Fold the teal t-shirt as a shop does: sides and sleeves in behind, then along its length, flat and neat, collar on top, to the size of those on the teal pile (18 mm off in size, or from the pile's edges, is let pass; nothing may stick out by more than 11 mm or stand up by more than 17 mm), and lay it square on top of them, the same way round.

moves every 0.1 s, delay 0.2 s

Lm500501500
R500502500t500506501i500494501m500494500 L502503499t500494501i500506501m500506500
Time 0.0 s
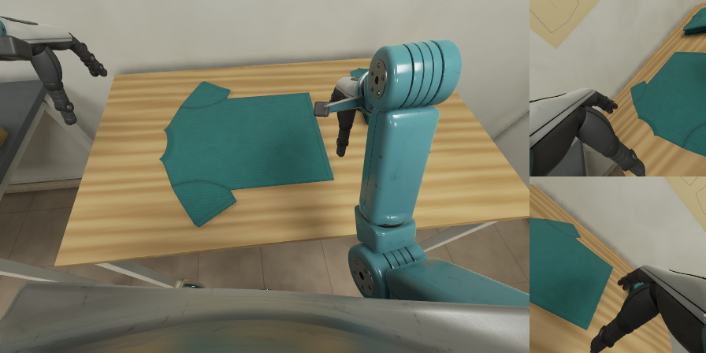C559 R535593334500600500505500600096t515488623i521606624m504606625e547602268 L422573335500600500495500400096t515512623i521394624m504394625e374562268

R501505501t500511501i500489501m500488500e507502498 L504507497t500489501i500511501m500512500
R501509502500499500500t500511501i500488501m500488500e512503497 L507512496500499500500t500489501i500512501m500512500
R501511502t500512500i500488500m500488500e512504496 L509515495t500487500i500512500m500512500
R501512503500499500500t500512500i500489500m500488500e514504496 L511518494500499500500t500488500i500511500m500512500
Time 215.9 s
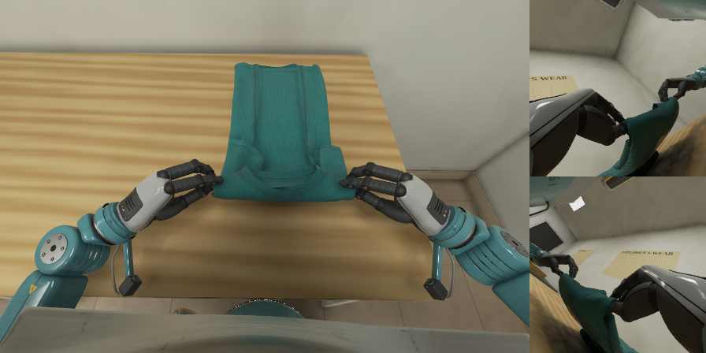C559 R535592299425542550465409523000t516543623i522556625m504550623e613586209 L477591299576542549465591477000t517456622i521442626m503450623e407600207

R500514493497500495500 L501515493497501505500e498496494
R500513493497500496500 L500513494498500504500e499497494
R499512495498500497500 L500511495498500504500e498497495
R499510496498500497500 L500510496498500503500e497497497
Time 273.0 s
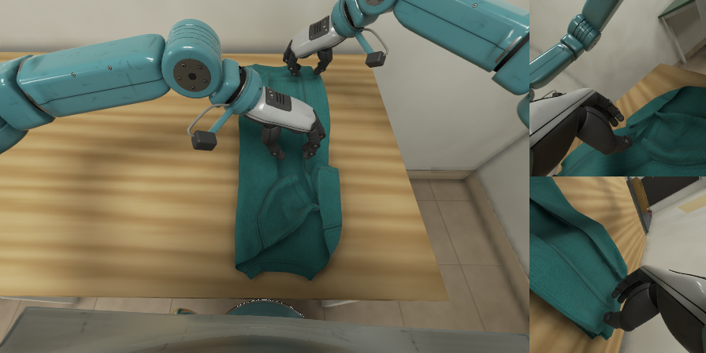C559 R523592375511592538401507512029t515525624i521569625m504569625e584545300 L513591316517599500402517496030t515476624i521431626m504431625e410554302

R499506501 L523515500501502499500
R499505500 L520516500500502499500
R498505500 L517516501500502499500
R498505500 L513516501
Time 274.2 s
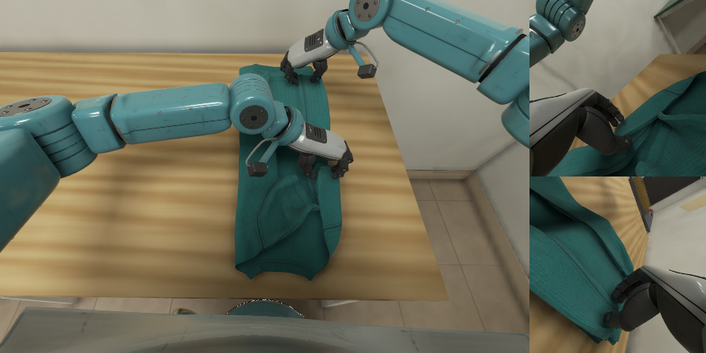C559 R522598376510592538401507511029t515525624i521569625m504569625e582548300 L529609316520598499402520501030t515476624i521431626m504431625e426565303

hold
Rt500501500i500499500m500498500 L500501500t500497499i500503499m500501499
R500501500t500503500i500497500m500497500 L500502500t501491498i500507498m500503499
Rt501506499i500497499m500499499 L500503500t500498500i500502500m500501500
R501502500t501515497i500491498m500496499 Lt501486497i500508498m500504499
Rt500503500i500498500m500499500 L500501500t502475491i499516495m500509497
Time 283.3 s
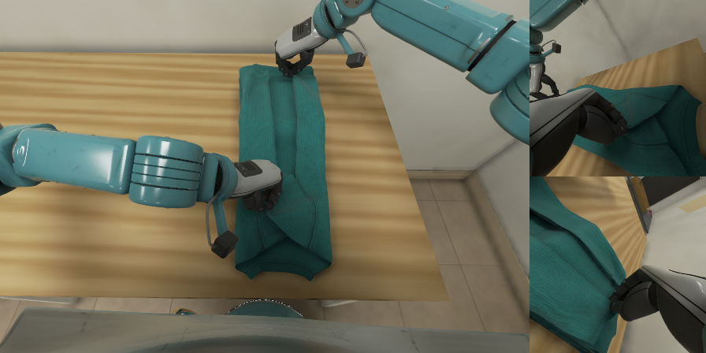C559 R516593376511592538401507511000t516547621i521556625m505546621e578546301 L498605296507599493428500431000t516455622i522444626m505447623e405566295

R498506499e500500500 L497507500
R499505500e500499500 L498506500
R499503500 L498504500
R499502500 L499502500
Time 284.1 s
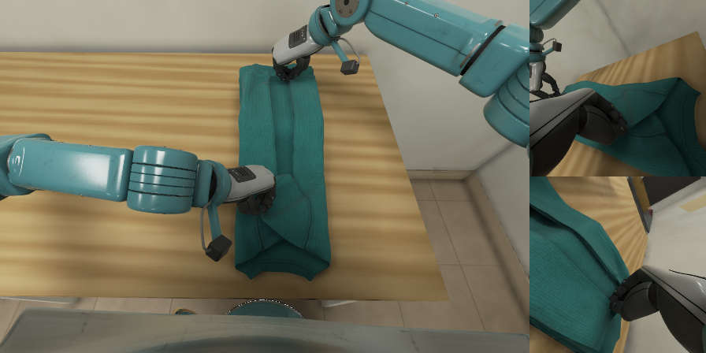C559 R514596376511592538401507511000t516547621i521556625m505546621e577546302 L496609296507599492428500431000t516455622i522444626m505448623e402568293

R500501500 L499502500
L499503500
R500501500t504529483i498473486 L499503500i497527486
R499501500t503521489i498479490m500499499 L499502500t503476487i498521490m500506497
R498501500t501504498i499492497m499505502 L499501499t500494497i499508496m499500500
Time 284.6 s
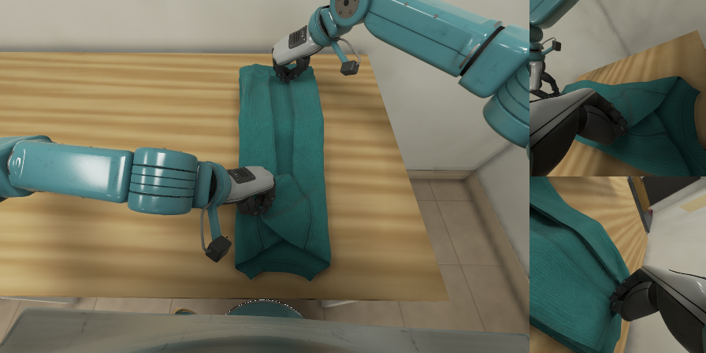C559 R514596376511592538401507511000t516547621i521556625m505546621e577547302 L496609296507599492428500431000t516455622i522444626m505448623e402568293

R497500500t499489502i499503500m499513504 L498500498t499509502i499498500m499493502
Rt499489503i498502500m499510504 Lm499494502
R498499500t500483503i499507500m499512503 L499500499t500515502i500493500m500490502
R498499500t500491502i500503500m500504501 L499500499t500507501i500497500m500497501
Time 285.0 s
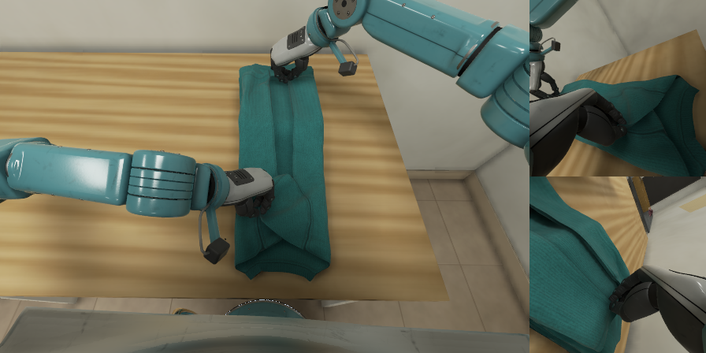C559 R513597376510592538401507511000t515543622i521557625m505553623e576547302 L495610296507599492428500431000t515458623i521443625m504444624e401568292

R498500500t500492500i500507500m500507500 L498500498t500508500i500493500m500494500
R498500500t500499500i500502500m500502500 Lt500501500i500498500m500499500
R498500500t500495500i500506500m500507500 L498500499t500506500i500494500m500494500
R498500500t500499500i500502500m500502500 L498500498t500501500i500498500m500498500
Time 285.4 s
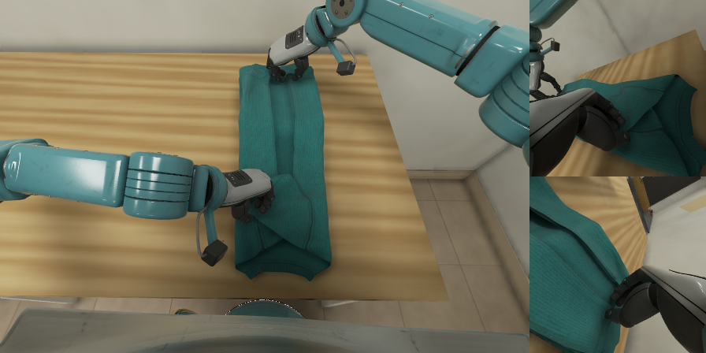C559 R513596376510592538401507511015t515531625i521561625m504561625e575547302 L494610295507599492428500431015t515468624i521439626m504438626e400568292

R497500500t500494500i500507500m500507500 Lt500507500i500494500m500493500
R497499500t500498500i500502500m500502500 L499500499t500502500i500499500m500499500
R497494501t500494500i500506500m500506500 L499498500498500500500t500506500i500494500m500494500
R496489500500500501500 L498496500497500501500t500504500
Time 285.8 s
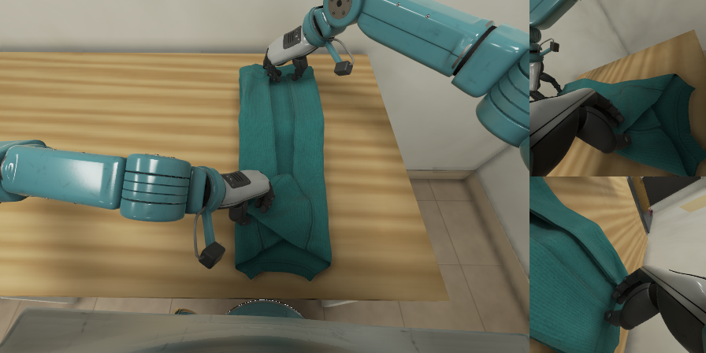C559 R512596376510592538401507511026t515527625i521568625m504567625e575547302 L494610294507599493428500431026t515474624i521433626m504432626e400568291

R496487500499502502500t500496500 L498494501496500501500
R498488500499505502500 L499493502494500501500e500489506
R501488500498509504500 L498492502493500502500
R505488501496512506500 L497491502493500502500
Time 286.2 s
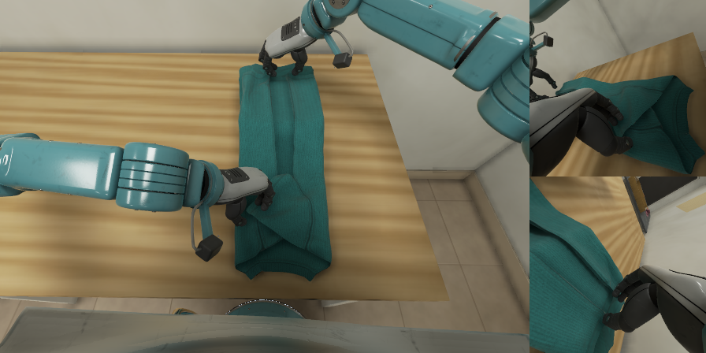C559 R510593376510592537401505513034t515522624i521572625m504572625e574545302 L493608294506599489428496431035t515478624i521428626m504428626e399567292

R508489500495514507500 L498489502494500502500
R509491500496516507500 L497488502496499502500
R510492500496516507500e514493496 L497488504499497502500
R512493500495517507500 L497488506501496501500
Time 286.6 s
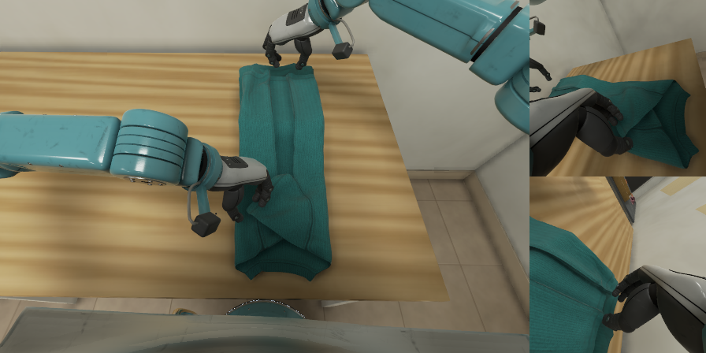C559 R512587376508595531404499529035t515522625i521572625m504572625e577543302 L492604295504598479428488432035t515478624i521428626m504428626e400562294

R511494500495517507500 L497487508502497501500
R510496500495517507500 L497488509503497502500
R510497501495517506500 L497488511503496502500
R509497501496517505500 L498487511502496501500
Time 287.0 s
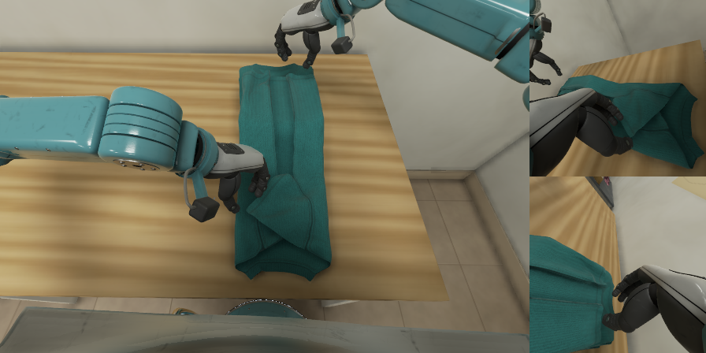C559 R517584376505597522417491555036t515522625i521572625m504572625e583541300 L490598298502598480432487428035t515478624i521428626m504428626e400558296

R509498501496516504500 L498488512501497501500
R508498500496515504500 L498489512502498501500
R507499500496513503500 L498491512502498502500
R506499500497511503500 L498492511501498502500
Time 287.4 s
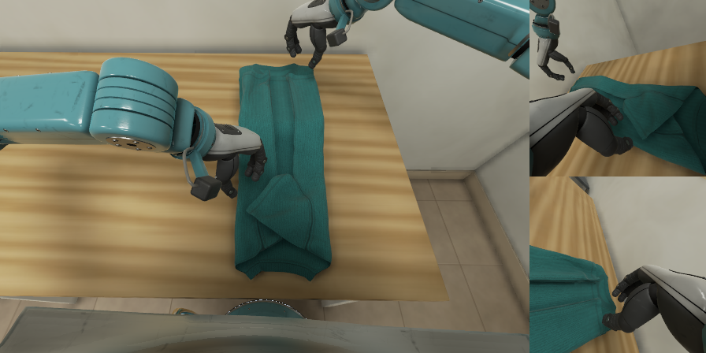C559 R521583376502599515433490574036t515522625i521572625m504572625e586540299 L489593303501598483436487424035t515478624i521428626m504428626e400555297

R505500501498509502500 L499493509501498501500
R505501501498508502500 L500495507501498500500
L500497504
R501500500
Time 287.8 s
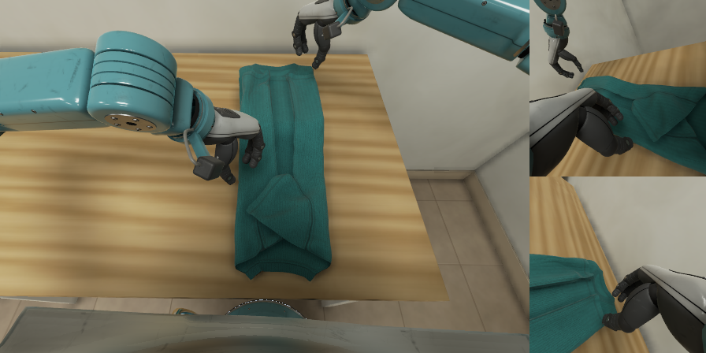C559 R523583376500599511446491584036t515522625i521572625m504572625e587539299 L489590307500599485438488422035t515478624i521428626m504428626e401552298

hold
hold
R500500500500501500500t500503500i500499500e500496500 L499498504501499500500t501496500i500502500m500502500
R500500501499502500500t501511498i500494499m500497499 L499495509502498500500t501487498i500508499m500505499
R500500501499503501500t500503500i500498500m500498500 L499493513502498500500t500496499i500503499m500502499
